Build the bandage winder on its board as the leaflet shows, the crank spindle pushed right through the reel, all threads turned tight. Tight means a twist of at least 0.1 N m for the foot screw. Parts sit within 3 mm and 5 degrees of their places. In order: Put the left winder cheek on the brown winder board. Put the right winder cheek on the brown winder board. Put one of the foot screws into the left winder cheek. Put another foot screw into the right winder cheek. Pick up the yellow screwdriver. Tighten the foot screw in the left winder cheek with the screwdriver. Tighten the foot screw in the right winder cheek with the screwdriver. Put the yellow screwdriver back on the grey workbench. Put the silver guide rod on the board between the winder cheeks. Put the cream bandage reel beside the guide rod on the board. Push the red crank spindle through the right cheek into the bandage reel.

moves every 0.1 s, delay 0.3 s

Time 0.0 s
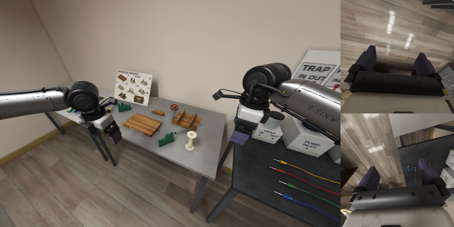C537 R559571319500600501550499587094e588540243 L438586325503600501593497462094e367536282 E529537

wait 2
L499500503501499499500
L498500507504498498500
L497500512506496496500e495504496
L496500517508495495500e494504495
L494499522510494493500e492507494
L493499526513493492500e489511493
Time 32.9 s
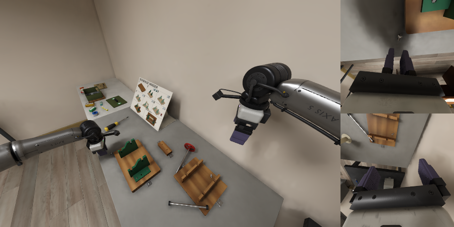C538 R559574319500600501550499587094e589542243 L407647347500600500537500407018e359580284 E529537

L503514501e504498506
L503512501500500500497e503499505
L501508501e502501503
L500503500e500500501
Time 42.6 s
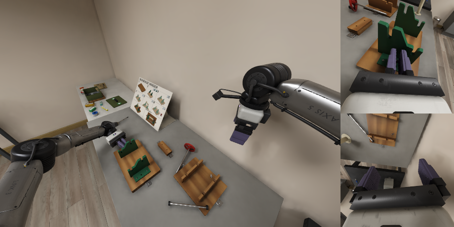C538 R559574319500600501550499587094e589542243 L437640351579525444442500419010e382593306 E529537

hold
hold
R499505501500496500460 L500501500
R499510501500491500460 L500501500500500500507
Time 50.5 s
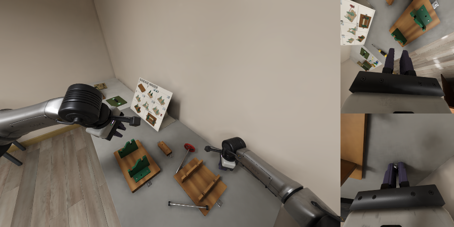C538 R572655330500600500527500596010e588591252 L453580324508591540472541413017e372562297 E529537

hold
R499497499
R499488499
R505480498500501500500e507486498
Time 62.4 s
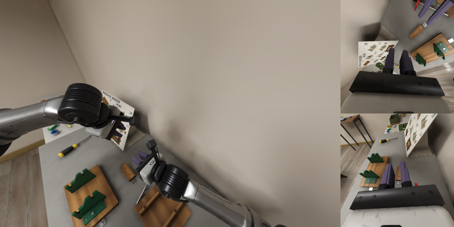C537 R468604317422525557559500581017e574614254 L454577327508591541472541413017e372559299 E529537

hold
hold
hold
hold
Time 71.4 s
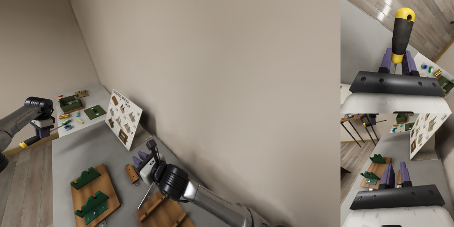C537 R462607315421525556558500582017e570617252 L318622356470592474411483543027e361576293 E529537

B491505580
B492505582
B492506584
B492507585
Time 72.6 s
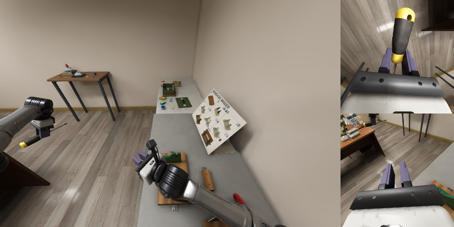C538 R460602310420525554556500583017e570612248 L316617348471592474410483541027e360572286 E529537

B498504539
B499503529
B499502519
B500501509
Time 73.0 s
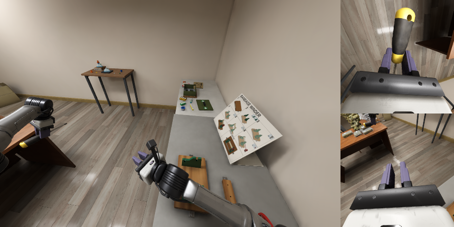C537 R463602316421525556558500582017e570612254 L320616356470592474411483542027e360571290 E529537

hold
hold
hold
hold
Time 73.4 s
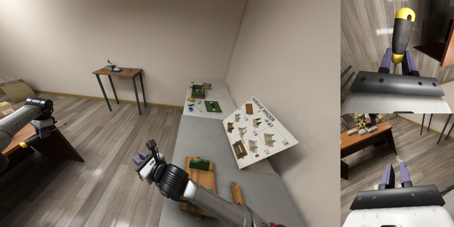C537 R466604314422525557559500581017e572614251 L323619356470592475412483544027e363574290 E529537

hold
hold
hold
hold
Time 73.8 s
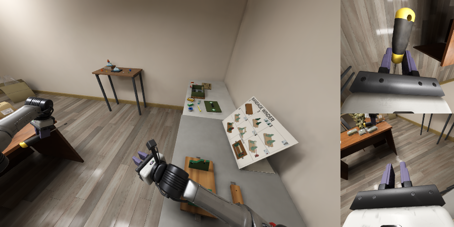C537 R466604314422525557559500581017e572614251 L323619356470592475412483544027e363574290 E529537

R506498500502498497537 L507499500499504498500
R513495500504496494500 L515498501498508495500
R522491499507494490500 L526497502497514492500
R528489498510492487500 L535497502497518489500
R536486498513489483500 L543496502496523486500
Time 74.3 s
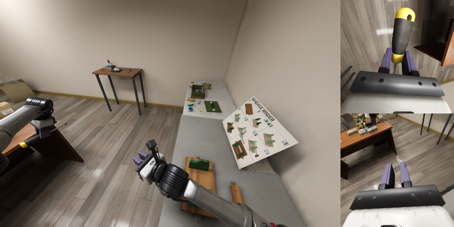C537 R468604314421526556557497582017e576610251 L325619356470592475413485547027e362574289 E529537

R543484498514486481500 L548495502494527484500
R546482499515485481500 L550494502494527483500
R545482499515486481500 L548495502495525484500
R545483498515484481500e524491481 L547495501496526484500
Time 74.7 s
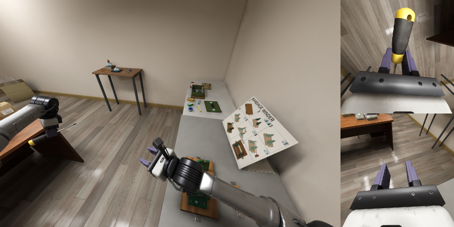C537 R480599313421534550543473586049e590586249 L340617357479595477429501570027e360574286 E529537

R548481497516481480500e522508481 L550494500496529483500
R552480496518478480500 L554493500497530482500e505495505
R553478497518477480500 L557492500498531482500
R554480497518476481500 L556493499499531482500
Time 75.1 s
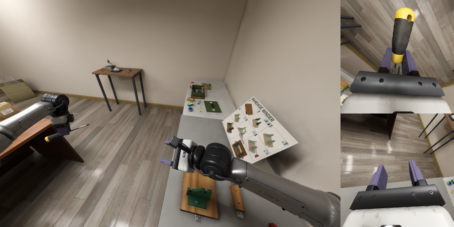C537 R500592312422546542513446583054e601577241 L360615357493597476463520591027e360574287 E529537

R553481497517475483500 L555494497500531482500
R551481497516476484500 L555494496502530481500
R548482498515477486500 L555493495503530481500
R541485499513480488500 L554493495504530481500
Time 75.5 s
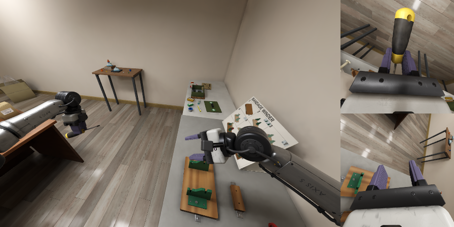C537 R522583311424558530470429564054e607577235 L384612357506596474512525596027e363572290 E529537

R534488499510483490500 L554493494505530480500
R526491499508487492500 L554493493507530480500
R518494499505491494500 L554493492508529480500e509495509
R511496500503494497500 L554493491509529481500
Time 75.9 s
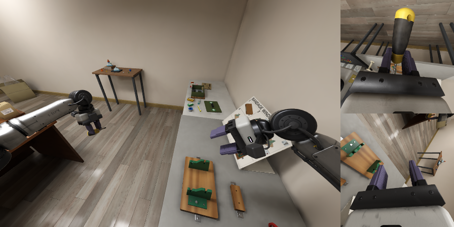C537 R540576310428566520444427538054e609574233 L404610355518595473552514584027e364572292 E529537

L554492490511528481500
L554493489512528481500
L553493488513528481500
L553493488514527480500
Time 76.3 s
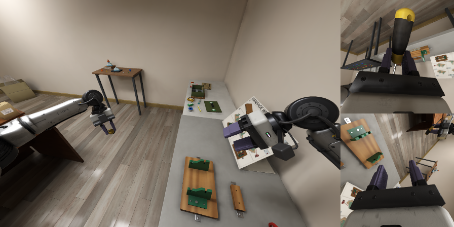C537 R548573309431570515433429522054e609572233 L426607351532590472583487554027e368570295 E529537

L553492487514526480500
L552492486516526480500
L552493485517525481500e514497511
L552493484518524481500
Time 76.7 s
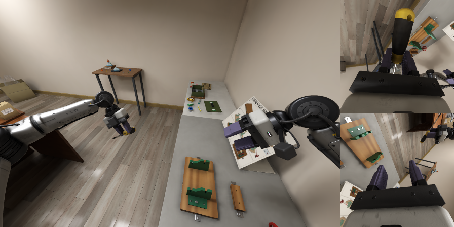C537 R548573310431570515433429522054e609572233 L451604346547584473588453508027e373570300 E529537

L552492483519524481500
L552492482520523481500
L552492481521522481500
L551492480522521481500
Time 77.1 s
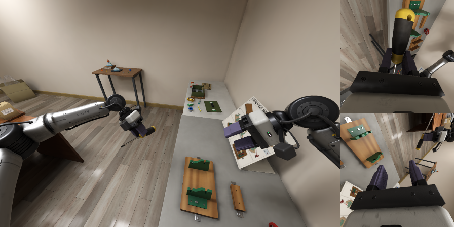C537 R548573310431570515433429522054e609572233 L473601339559576473568436465027e380570305 E529537

L550492479523520481500
L550492479524520481500e523504513
L550492478525519482500e525502513
L549492478525518482500
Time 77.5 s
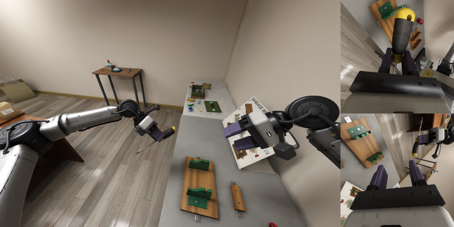C537 R548573310431571515433429522054e609572233 L494597331570567475533439428027e388572310 E529537

L547492478524517482500
L543493480521515484500
L536494483518513486500
L527495487514510489500
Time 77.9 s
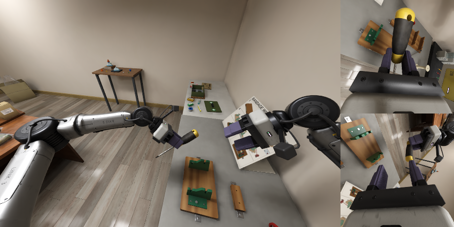C537 R548572310431570515433429522054e609572233 L514594321579556476497465406027e400574316 E529537

L518497491510506493500
L511498495506504496500
hold
L501500500
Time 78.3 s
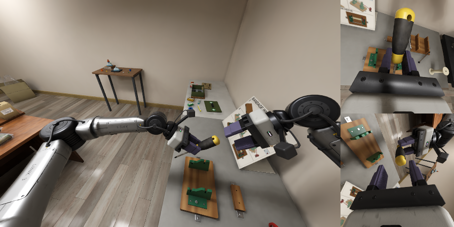C537 R548572310431571515433429522054e609572233 L527592315584548475477489403027e407577319 E529537

hold
hold
R494507501501500499500
R488514503
R483518504501499500500
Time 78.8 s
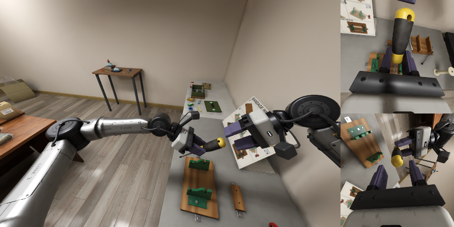C537 R548572310431570515433429522054e609572233 L530591314585546474473495404027e410577319 E529537

R483518504e496508505
R482518504e496507505
R483517504e495505506
R485517504
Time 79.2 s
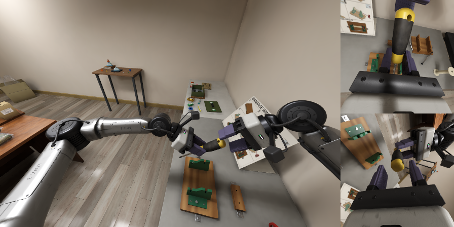C537 R544577311431571516432429521054e608574234 L530591314585546474473495404027e410577319 E529537

R487514503500500500460
R492508501500500500460
R497502501500500500460
R501500500500500500460
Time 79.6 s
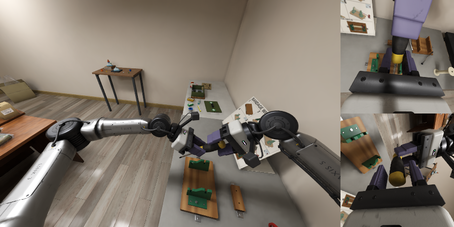C537 R536586312431571516432429521054e605578237 L530592314585546474473495404027e410578319 E529537

R501500500500500500460
R500500500500500500467
hold
hold
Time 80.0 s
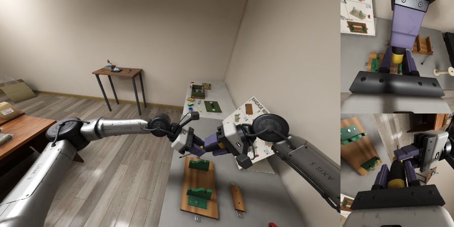C537 R535587313431571516432429520031e605578237 L530592314585546474473495404027e410578319 E529537

hold
hold
L500500500500500500525
hold
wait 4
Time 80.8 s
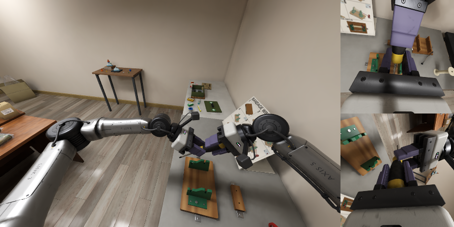C537 R535587313431571515432429520031e605578237 L530592314585546474473495404030e410578319 E529537

hold
hold
L494497502
L484491505
L472487507501499502500
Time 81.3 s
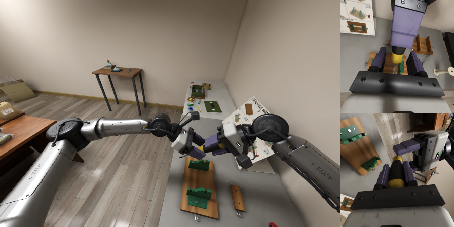C537 R535587313431571515432429521031e605578237 L530592314585546474473495404052e410578319 E529537

L463485509503497505500
R495500502501499498500 L456486508506495510500
R488502506501498494500 L451489507510492516500
R477503511501495488500 L445491507512490522500e466469481
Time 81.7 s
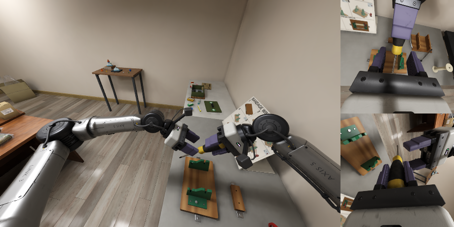C537 R535587313431571516432429521031e605578237 L522588316584548476475495403052e404577318 E529537

R469505516502493483500 L439490507514488525500e467472479
R469507522502490478500 L435489508515487526500e471478479
R478508527501487473500 L434489507515487527500
R496508530501485471500 L435488507515487527500
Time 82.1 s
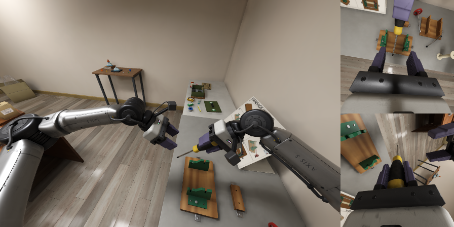C537 R527588317442580513421440514031e597573245 L497583319568573497489507401052e386565309 E529537

R518508531500485471500 L436488507514487526500
R534509528498487473500 L443489506513489523500
R541512524497488477500 L452490505511491520500
R535521517498491484500 L463492504508493516500
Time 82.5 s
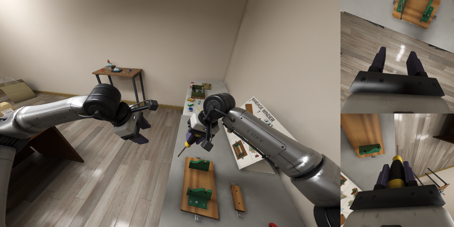C537 R524592329476597505403476496031e576562257 L470578322535590525501526404052e376560301 E529537

R522534510499495492500 L474494503506495512500
R511539504 L485497501503497507500
R504535501500500499500 L493498500501498503500
R501522500
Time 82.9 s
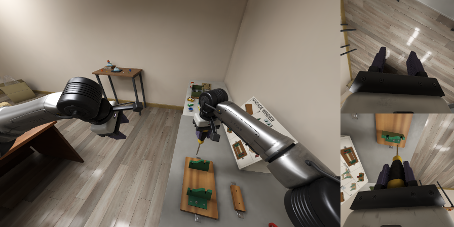C537 R537601336499600500401499483031e567562260 L454575324511591539504539408052e372560297 E529537

R500510500 L500500501
hold
hold
hold
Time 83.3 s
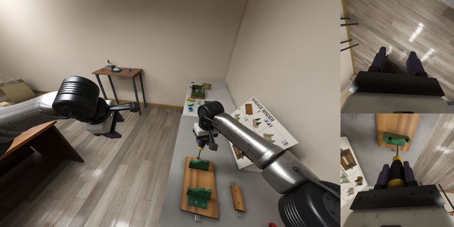C537 R538611337500600500401500483031e569568261 L452574324508591540504540408052e372559297 E529537

R500507500
R500513501
R501516501
R500513501
R500512501
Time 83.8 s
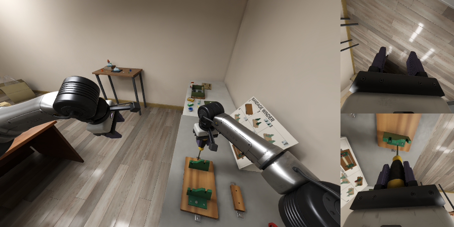C537 R538612337500600500401500483031e569568261 L452574324508591540504540408052e372560297 E529537

R500509500500504500500
R501505500500524500500
R501505499500547500500
R500505499500559500500
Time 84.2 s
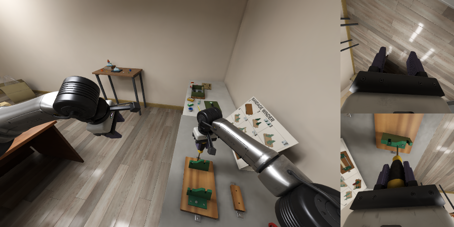C537 R538618337500600500401500483031e569572261 L452574324508591540504540408052e372560297 E529537

R500505499500562500500
R500505499500562500500
R500505499500562500500
R500505499500562500500
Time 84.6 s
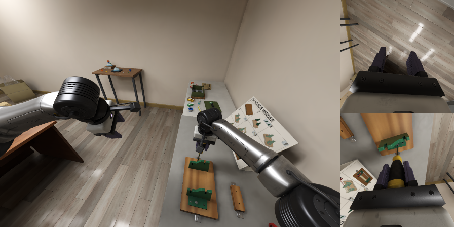C537 R538618337500600500407500537031e569572261 L452574324508591540504540408052e372560297 E529537

R500505499501562500500
R499505499501562499500
R499505499501562499500
R499505499500562500500
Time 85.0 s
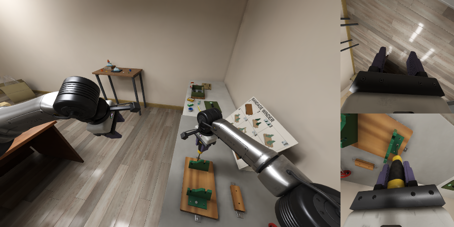C537 R539618337500600499480501598031e569571261 L452574324508591540504540408052e372560297 E529537

R500505499501562500500
R500505500501562500500e500497501
R499505500500562500500
R499505500500562499500
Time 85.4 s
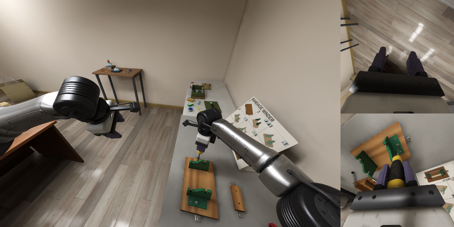C537 R538618336500600499564501577031e569571261 L452574324508591540504540408052e372560297 E529537

R499505500500562499500
R500505500501562499500
R500505500501562499500
R500505500500562500500
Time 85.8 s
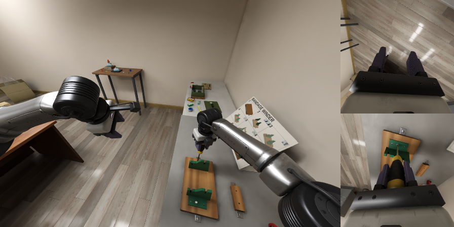C537 R538618336500600499600500500031e568569261 L452574324508591540504540408052e372560297 E529537

R500505500500562500500
R500505500500562499500
R500505500500562499500
R501505500500562500500
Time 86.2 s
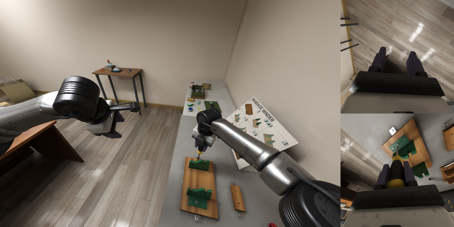C537 R538618337499600500571500430031e568568261 L452574324508591540504540408052e372560297 E529537

R501505500501562500500
R501504500500562500500
R501504500500557500500
R500504500500537499500
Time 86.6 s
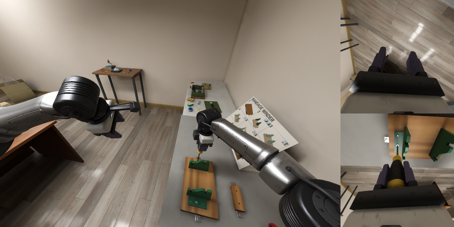C537 R538619337500600500480500402031e568567261 L452574324508591540504540408052e372560297 E529537

hold
R500504499500503500500
hold
hold
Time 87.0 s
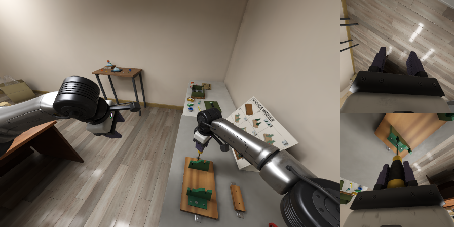C537 R538619337500600500426500433031e567566261 L452574324508591540504540408052e372560297 E529537

R500500500
R500496500500496500500
R500496499500476500500
R500497499500455500500
